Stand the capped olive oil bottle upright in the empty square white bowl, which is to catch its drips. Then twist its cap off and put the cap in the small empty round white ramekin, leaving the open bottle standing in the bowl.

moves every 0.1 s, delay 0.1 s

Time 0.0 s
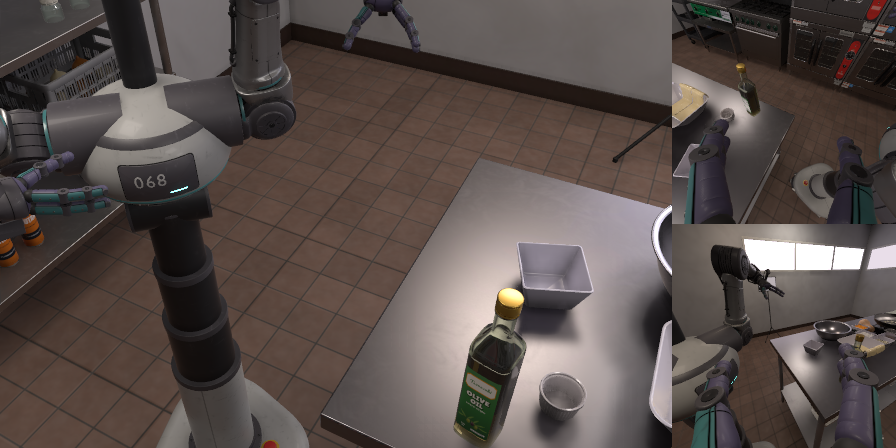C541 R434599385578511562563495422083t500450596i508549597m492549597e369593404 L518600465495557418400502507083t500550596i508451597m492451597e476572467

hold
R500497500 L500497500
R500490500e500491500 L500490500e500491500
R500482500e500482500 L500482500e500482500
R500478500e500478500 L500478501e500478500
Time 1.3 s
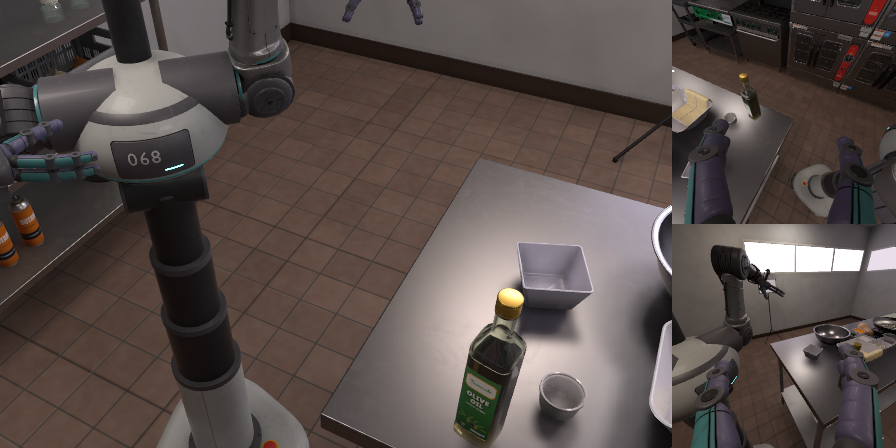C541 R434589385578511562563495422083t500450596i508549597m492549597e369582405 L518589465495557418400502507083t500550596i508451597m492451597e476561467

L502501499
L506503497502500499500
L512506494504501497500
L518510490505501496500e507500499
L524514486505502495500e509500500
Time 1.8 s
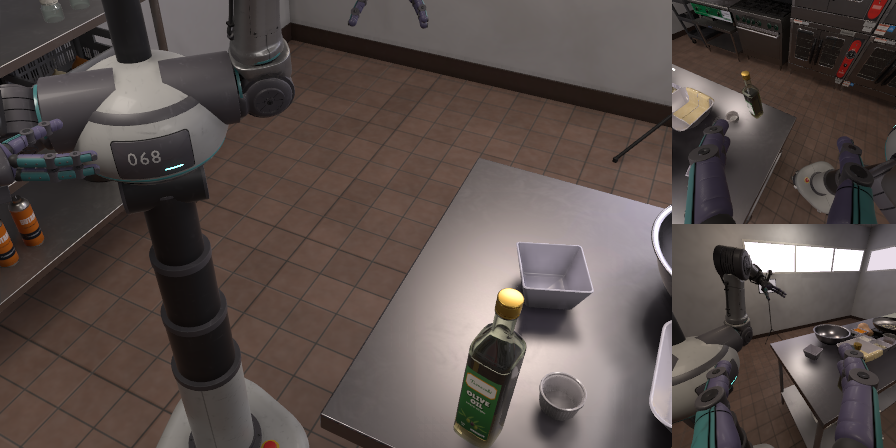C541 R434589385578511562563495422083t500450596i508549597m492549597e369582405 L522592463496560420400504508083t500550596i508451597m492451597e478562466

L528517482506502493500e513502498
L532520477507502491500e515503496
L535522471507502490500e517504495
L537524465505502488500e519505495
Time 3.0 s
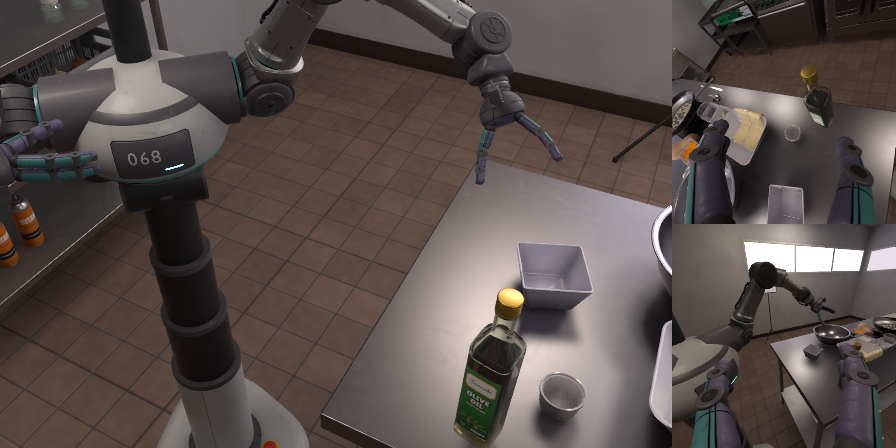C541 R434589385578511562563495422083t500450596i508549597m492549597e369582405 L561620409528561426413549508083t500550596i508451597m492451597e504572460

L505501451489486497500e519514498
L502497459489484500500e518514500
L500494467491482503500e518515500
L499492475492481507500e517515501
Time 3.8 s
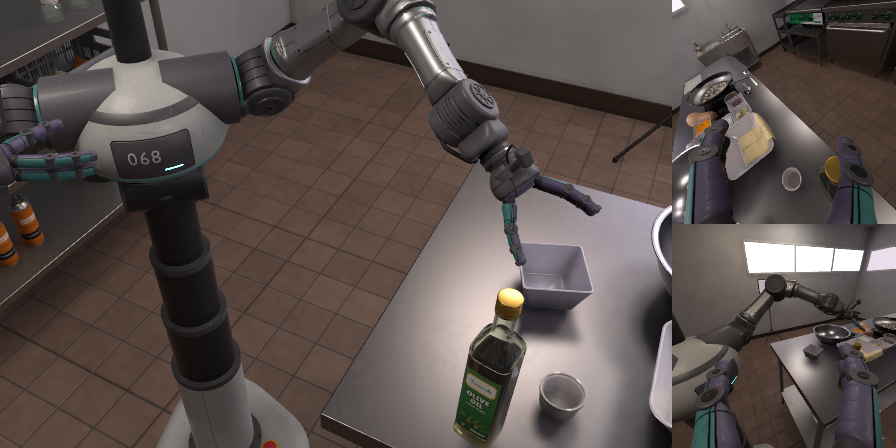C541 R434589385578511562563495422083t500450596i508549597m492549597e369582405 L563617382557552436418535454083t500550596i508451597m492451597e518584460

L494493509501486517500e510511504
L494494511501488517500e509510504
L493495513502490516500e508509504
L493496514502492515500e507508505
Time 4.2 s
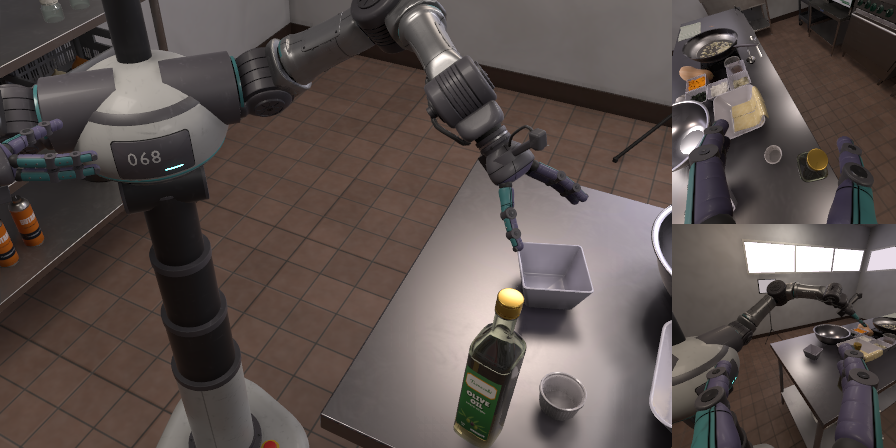C541 R434589385578511562563495422083t500450596i508549597m492549597e369582405 L560615386554566448423514438083t500550596i508451597m492451597e522588462

L494496513502494514500e505507504
L494496512502496512500e504506503
L495497511502498510500e504505503
L496498508502499507500e503503503
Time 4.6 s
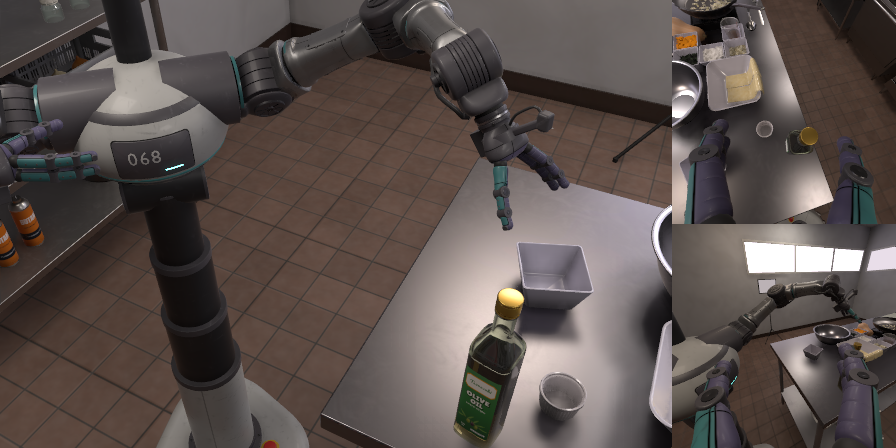C541 R434589385578511562563496422083t500450596i508549597m492549597e369582405 L557613392542579455427500432083t500550596i508451597m492451597e524591464

L498499505501499504500
L499499502500499502500
hold
hold
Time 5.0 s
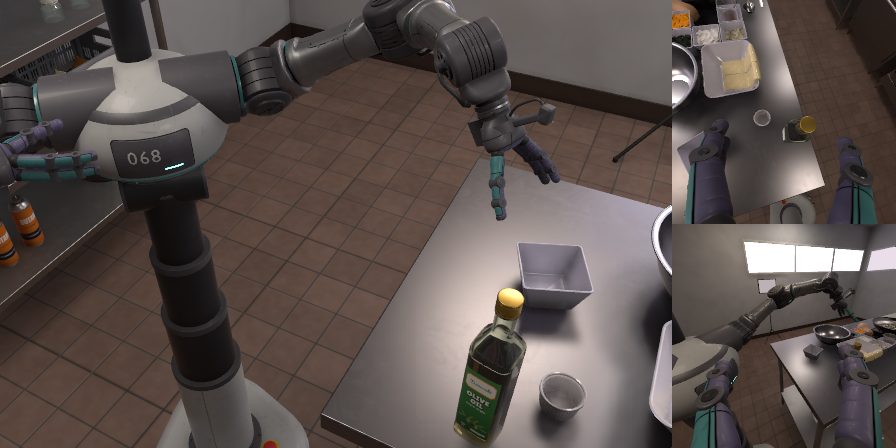C541 R434589385578511562563495422083t500450596i508549597m492549597e369582405 L556613394539581456428498431083t500550596i508451597m492451597e524592465

L500500500
L498506497t500497500i500501500m500501500
L496513494500499499500t500490503i500507502m500507502
L495516492499499498500t500499500i500501500m500501500
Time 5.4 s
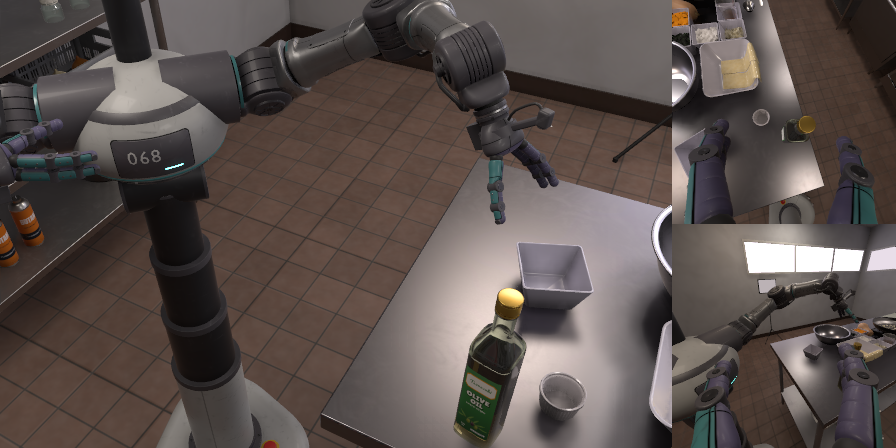C541 R434589385578511562563495422083t500450596i508549597m492549597e369582405 L556616392540580456428498431083t500547597i508452597m492452597e524592464

L495516491t500498500i500503500m500503500
L495516491499499499500t500499498i500503499m500503499
L495516492499499498500t500496499i500505499m500505499
L495516492
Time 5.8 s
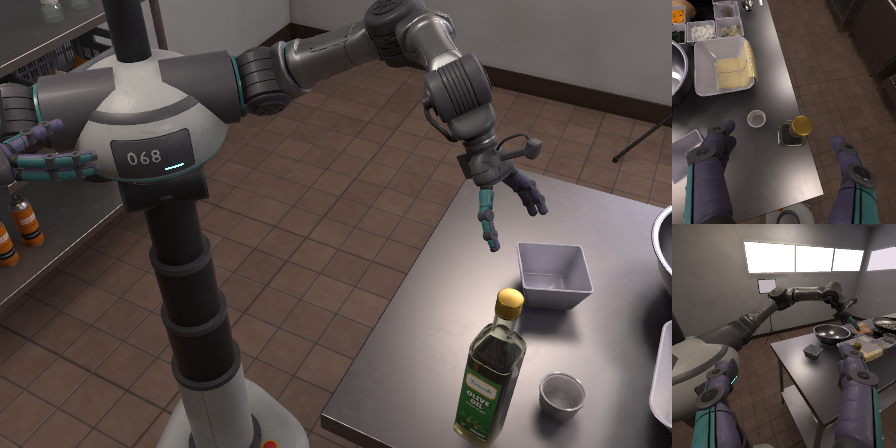C541 R434589385578511562563495422083t500450596i508549597m492549597e369582405 L554623389543579456429499430075t500543596i508457597m492457597e525593462

L494516492499499499500t500496500i500505500m500505500
L495517492499499499500t500493500i500505500m500505500
L495517492499499499500t500491500i500507500m500507500
L496516491500499499500t500491500i500505500m500505500
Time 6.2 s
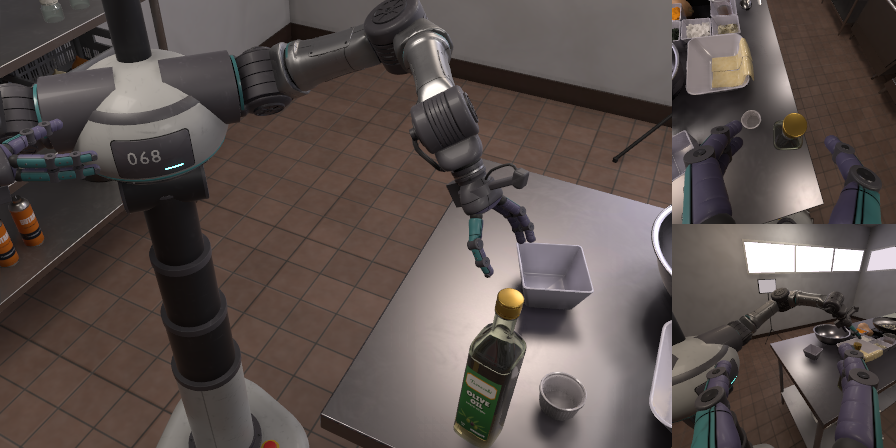C541 R434589385578511562563495422083t500450596i508549597m492549597e369582405 L551630385545577455430499429062t500536596i508463597m492463597e525595459

L497516491500499498500t500493500i500505500m500505500
L500515492t500494500i500505500m500505500
L503514492t500495500i500505500m500505500
L506514492t500496500i500505500m500505500
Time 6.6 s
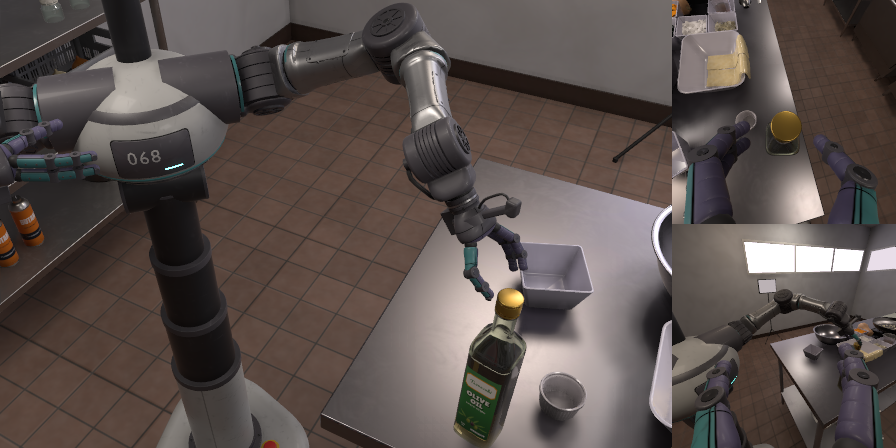C541 R434589385578511562563495422083t500450596i508549597m492549597e369582405 L552638381546577456431500428047t500528596i508470597m492470597e524597455

L506512493t500501500i500505500m500505500
L504506496t500501500i500504500m500504500
Lt500499500i500503500m500503500
L500500501t500493499i500507499m500507499
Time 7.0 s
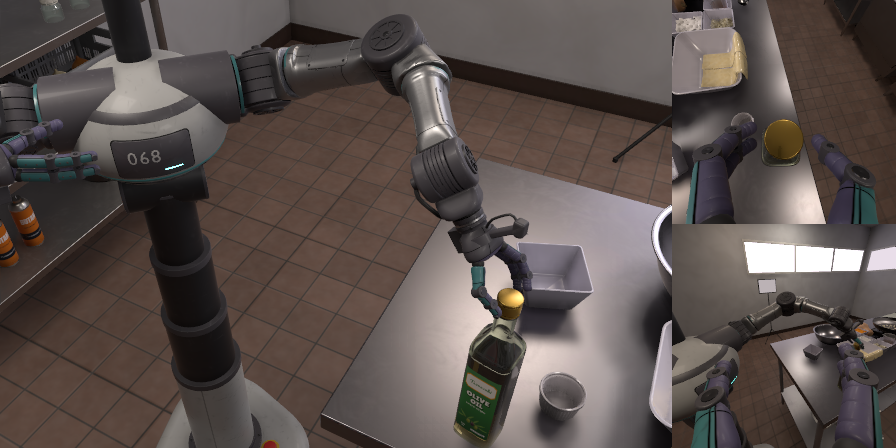C541 R434589385578511562563495422083t500450596i508549597m492549597e369582405 L553641379546577456430500428043t500528596i508474597m492474597e523598452

Lt500484497i500513498m500513498
Lt500499500i500502500m500502500
Lt500500501i500502501m500502501
Lt500491498i500506499m500505499
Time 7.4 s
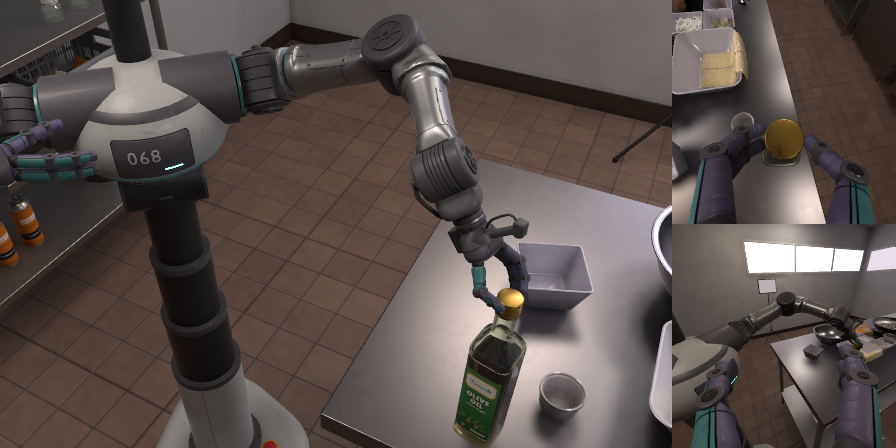C541 R434589385578511562563495422083t500450596i508549597m492549597e369582405 L553641379546577456430500428032t500522596i508479596m492479596e524598452

Lt500475490i500518494m500518494
Lt500466479i500527488m500526488
Lt500467478i500527487m500527487
Li500528486m500528487
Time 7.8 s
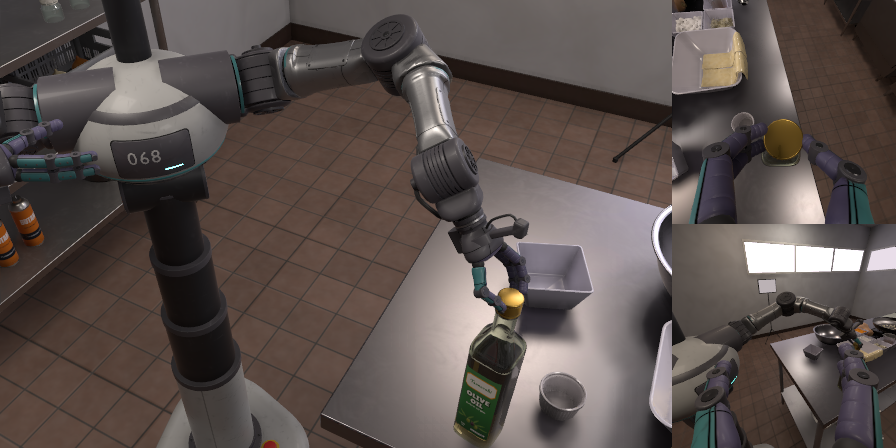C541 R434589385578511562563495422083t500450596i508549597m492549597e369582405 L553641379546577456430500428025t500518595i508482596m492482595e524598452

Lt500468479
hold
hold
hold
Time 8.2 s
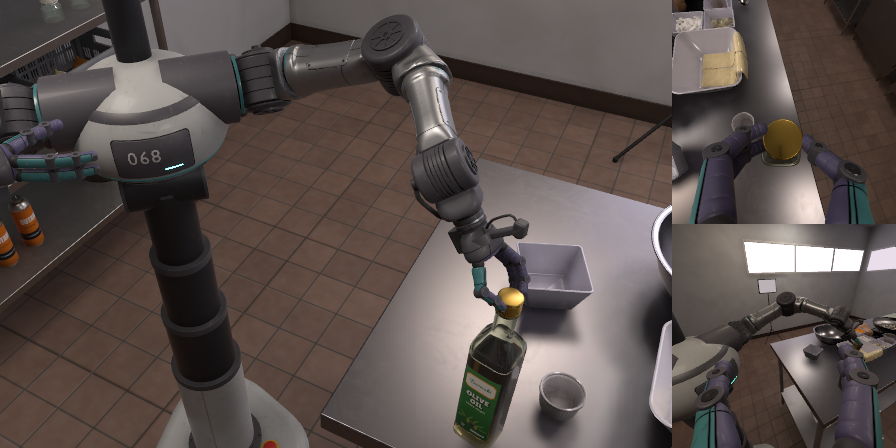C541 R434589385578511562563495422083t500450596i508549597m492549597e369582405 L553641379546577456430501428025t500518595i508482596m492482595e523598452

hold
L499498501
hold
hold
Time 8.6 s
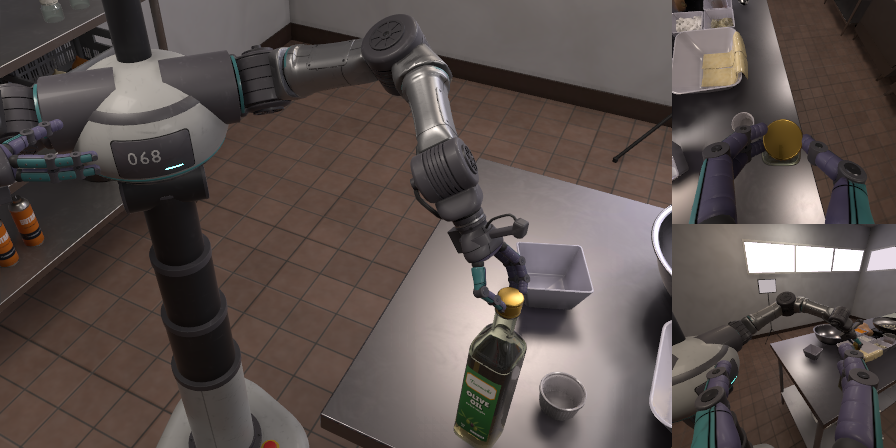C541 R434589385578511562563495422083t500450596i508549597m492549597e369582405 L553641379546577456431501428025t500518595i508482596m492482595e524598452

L499492501
L499487501
L500483500499500500500
L500481501
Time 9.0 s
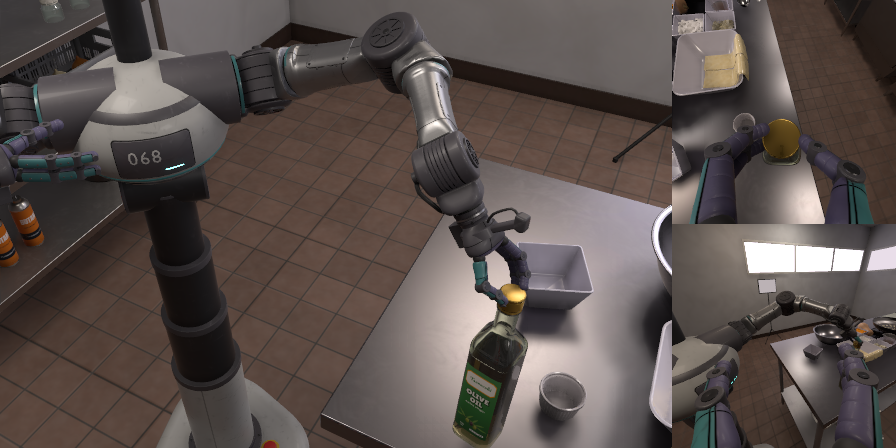C541 R434589385578511562563496422083t500450596i508549597m492549597e369582405 L553637379546577456431500428023t500517595i508483596m492481596e523597453

L500476505499499500500t500470480m500530486
L501473508
L505473512500498500500
L508475517500496500500
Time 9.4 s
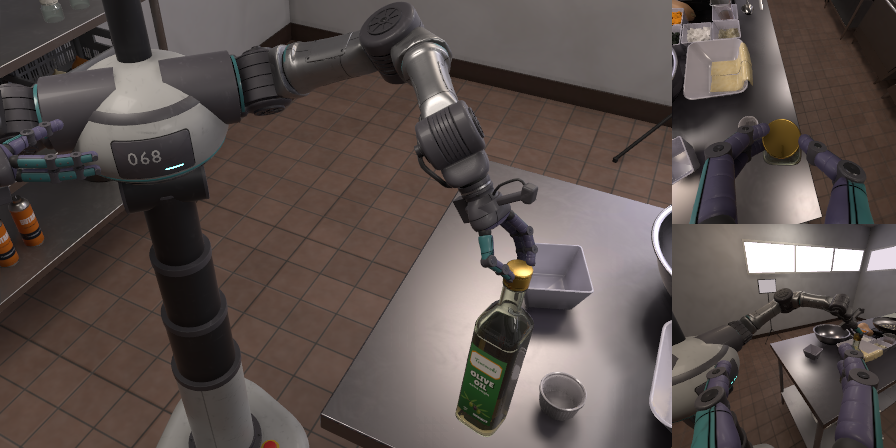C541 R434589385578511562563496422083t500450596i508549597m492549597e369582405 L555627382547577456432500427023t500517595i508483596m492481596e523594455

L511479522500495500500
L514483527500495500500
L517487533500494500500
L520489538500493500500
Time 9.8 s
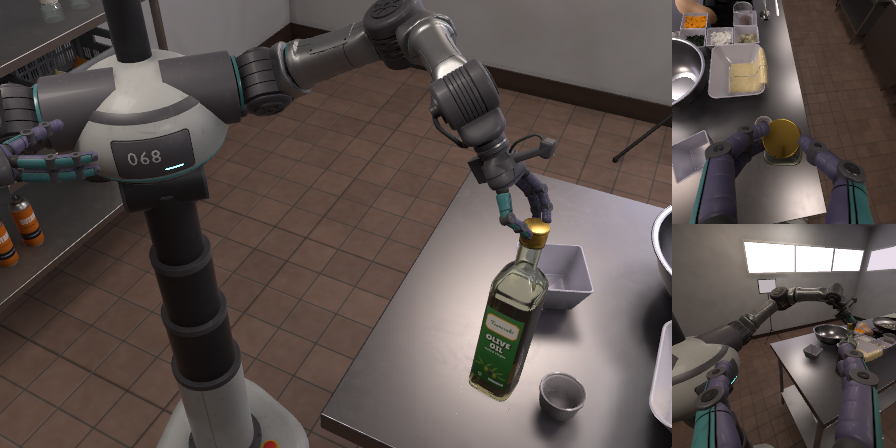C541 R434589385578511562563496422083t500450596i508549597m492549597e369582405 L561620393550577460438500421023t500517595i508483596m492481596e525593464

L521491540500492500500
L522493541500491500500
L522494542500491500500e508517526
L522495542500491500500e509525522
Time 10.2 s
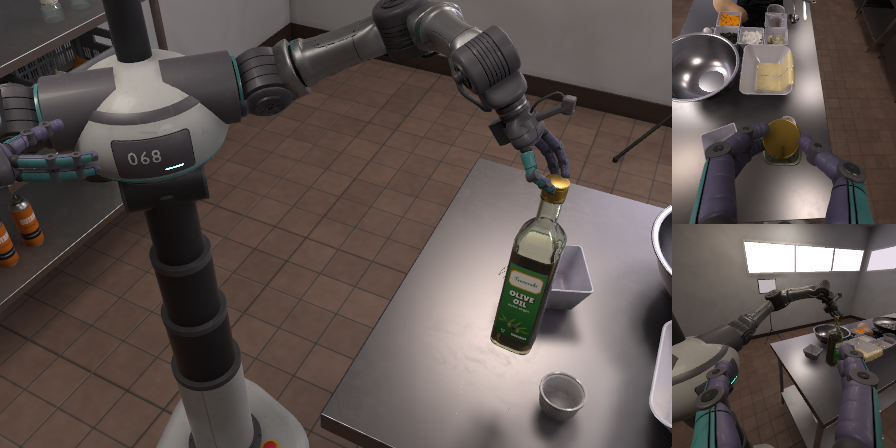C541 R434589385578511562563496422083t500450596i508549597m492549597e369582405 L571618411555577467449500414023t500517595i508483596m492481596e529598476

L522495542500491500500e507526519
L522496542500491500500e505524516
L521496542500492500500e504522513
L521497541500492500500
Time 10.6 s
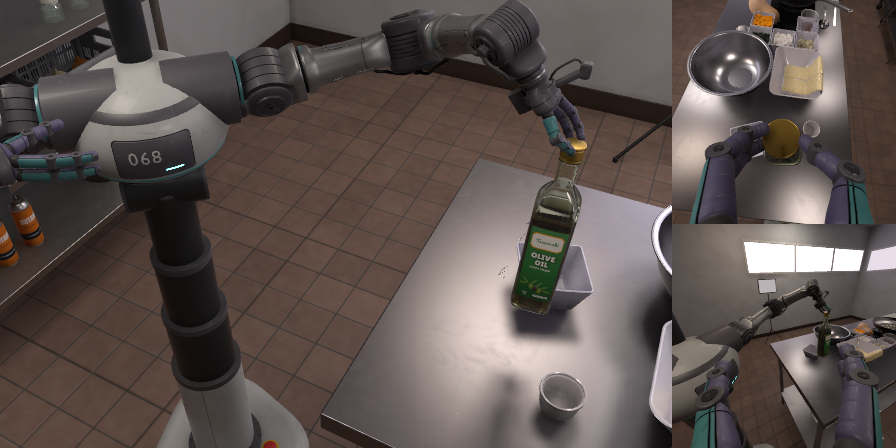C541 R434588385578511562563495422083t500450596i508549597m492549597e369582405 L582617430559577475460500408023t500517595i508483596m492481597e531609483

L519498537500492500500
L515497532499493500500
L512497526499495500500t500470482i500527485m500530485
L510498521500496500500
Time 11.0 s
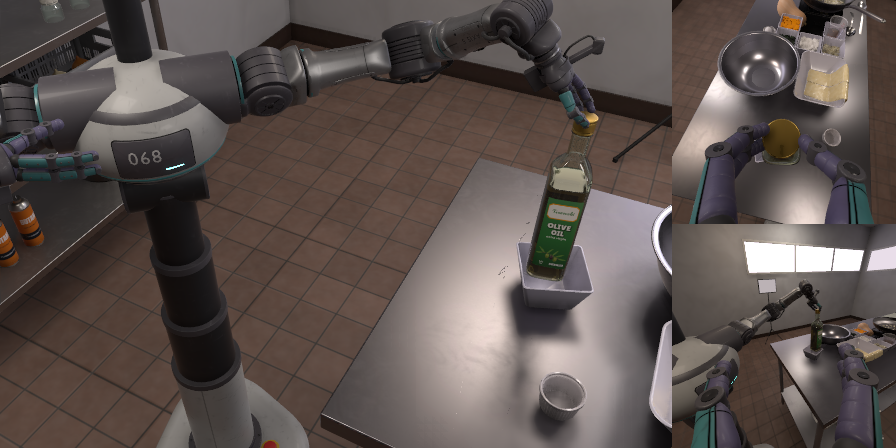C541 R434589385578511562563496422083t500450596i508549597m492549597e369582405 L590617444561577481470500405023t500517595i508483596m492481597e531614487

L507497515500497499500
L504497511500498499500
hold
hold
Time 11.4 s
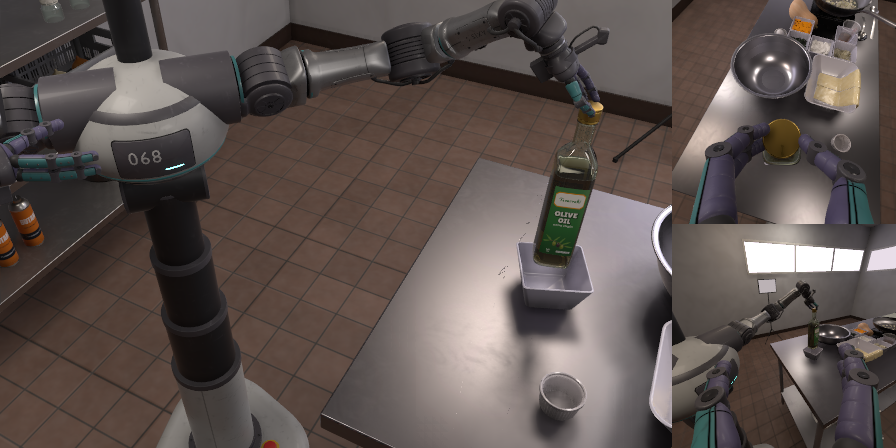C541 R434589385578511562563496422083t500450596i508549597m492549597e369582405 L592617449562577483473501404023t500517595i508483596m492481597e531615488

hold
hold
hold
hold
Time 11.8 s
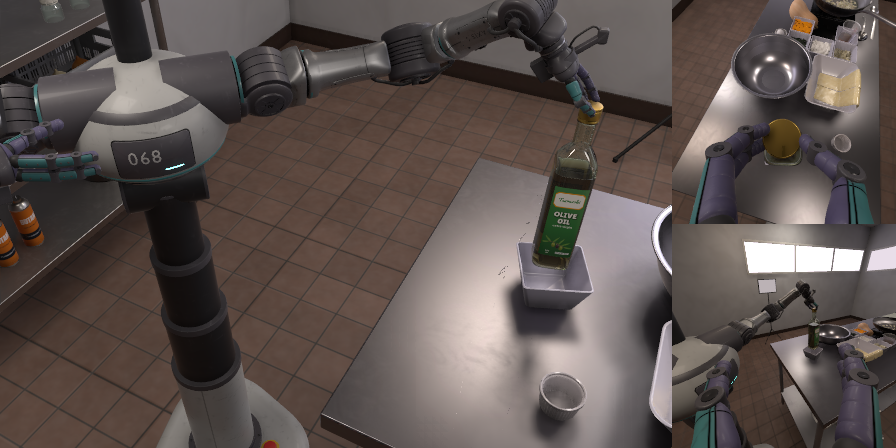C541 R434589385578511562563496422083t500450596i508549597m492549597e369582405 L592617449562577483473500404023t500517595i508483596m492481596e531615488

hold
hold
L498508500
L498519500
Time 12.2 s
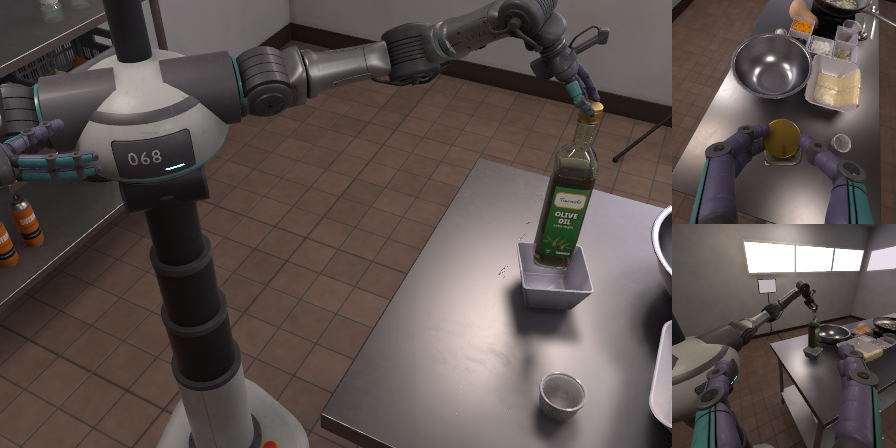C541 R434589385578511562563496422083t500450596i508549597m492549597e369582405 L592618449562576483473501404023t500517595i508483596m492482597e531616488

L498525500
L498526500
L498526500e498513510
L498524500
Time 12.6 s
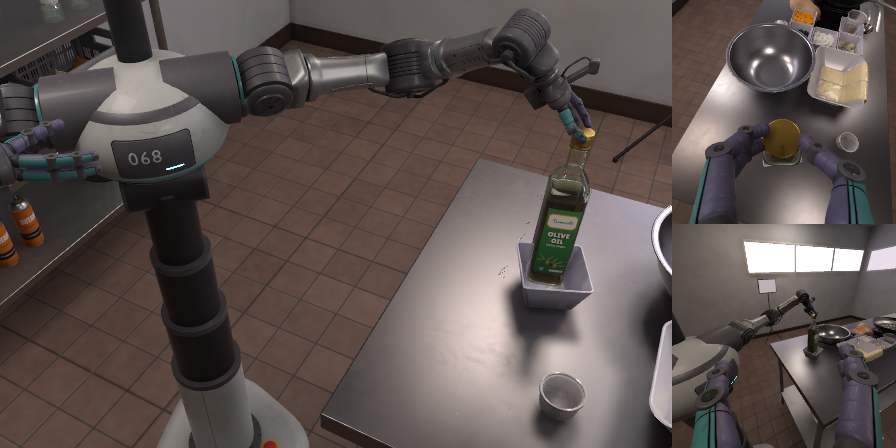C541 R434589385578511562563496422083t500450596i508549597m492549597e369582405 L592631449562576483473500404023t500517595i508483596m492482596e530624491

L498518500i500527484
L499511500
L499507501
L498505501
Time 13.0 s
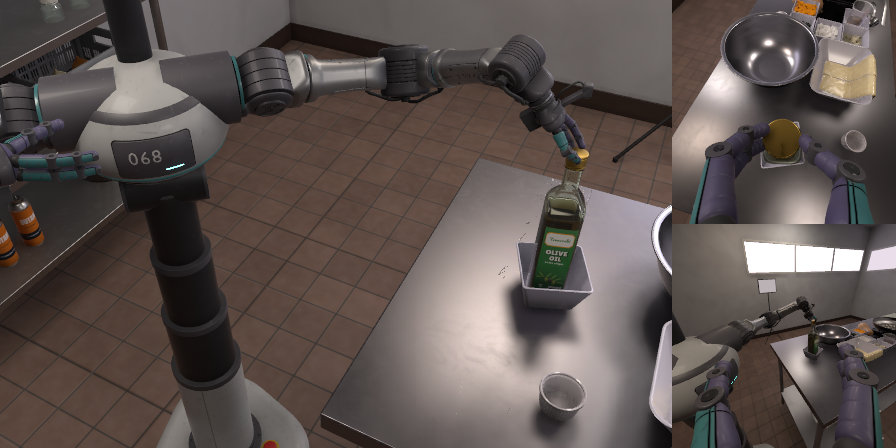C541 R434589385578511562563496422083t500450596i508549597m492549597e369582405 L592638449562577483473500404023t500517595i508483596m492482597e530626493

L498502500
hold
hold
hold
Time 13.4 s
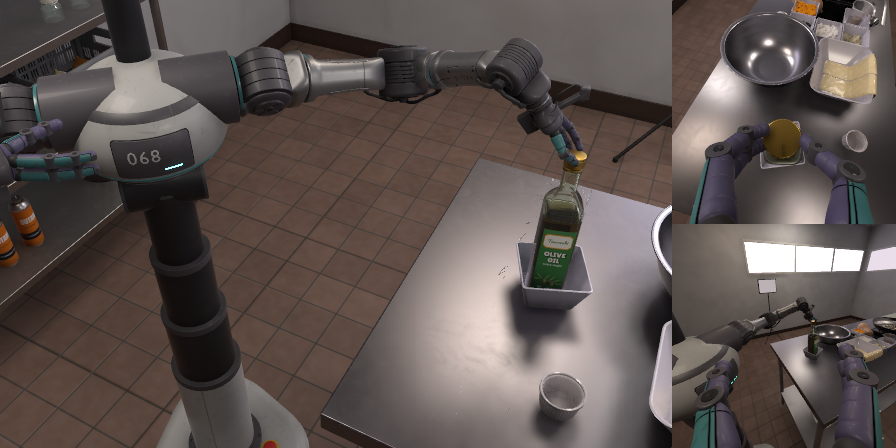C541 R434589385578511562563495422083t500450596i508549597m492549597e369582405 L592638449563576483473501404023t500517595i508484596m492482596e530627494

L499498500500500500500
hold
hold
hold
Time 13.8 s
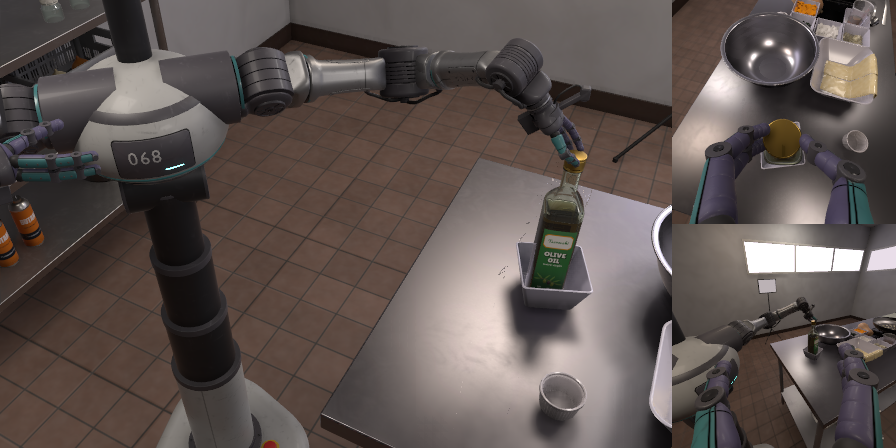C541 R434589385578511562563496422083t500450596i508549597m492549597e369582405 L592638449563576483473501404023t500517595i508484596m492482596e530627494

hold
hold
hold
hold
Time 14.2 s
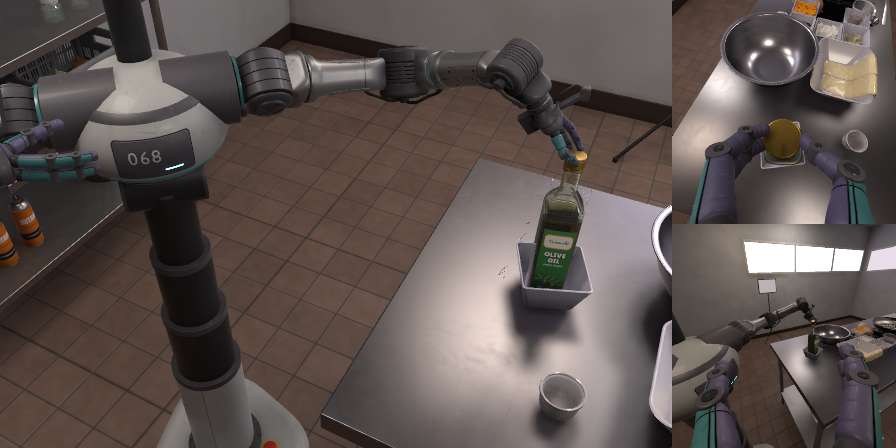C541 R434589385578511562563495422083t500450596i508549597m492549597e369582405 L592638449563576483473501404023t500517595i508484596m492482596e530627494

hold
L499499500t500476489i500522489m500523490
Lt500491498i500508498m500509498
Lt500501500i500499500m500499500
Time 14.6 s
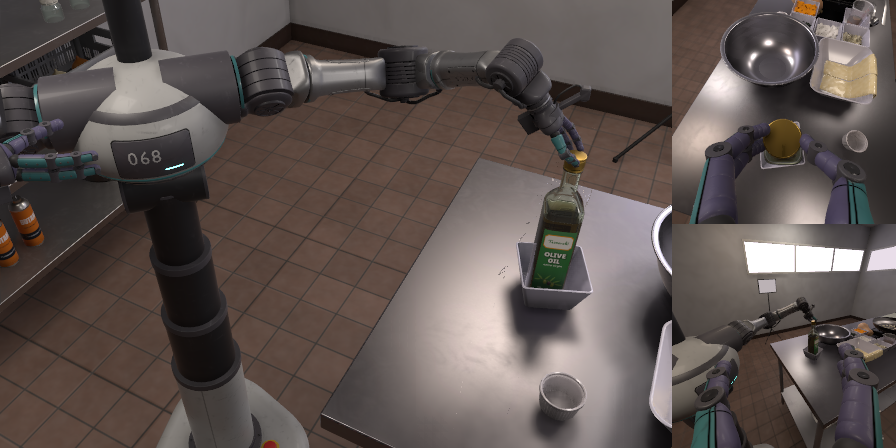C541 R434589385578511562563495422083t500450596i508549597m492549597e369582405 L591638448563576483473501404024t500518596i508484596m492482597e530627494

hold
Lt500500499i500498500
Lt500500499i500498500m500499500
Lt500502500i500496500m500498500
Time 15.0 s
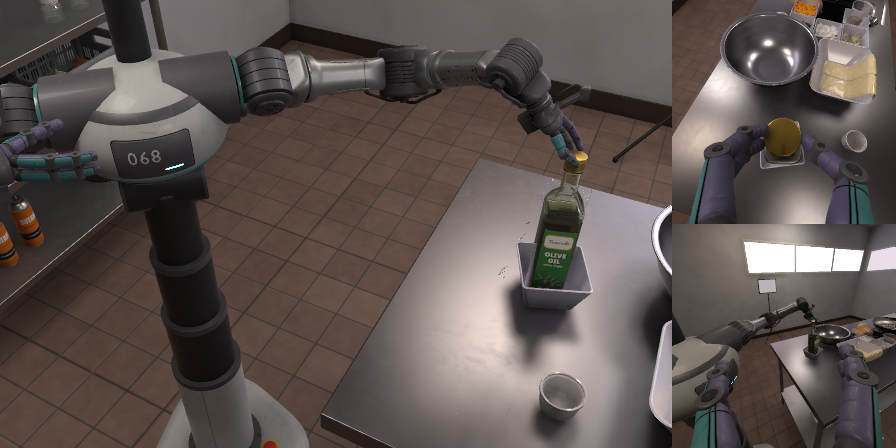C541 R434589385578511562563495422083t500450596i508549597m492549597e369582405 L591638448563576483473501404028t500520595i508482596m492480597e530626494

Lt500507500i500491500m500494500
Lt500508501i500489501m500494500
Li500493501m500495500
Lt500504500
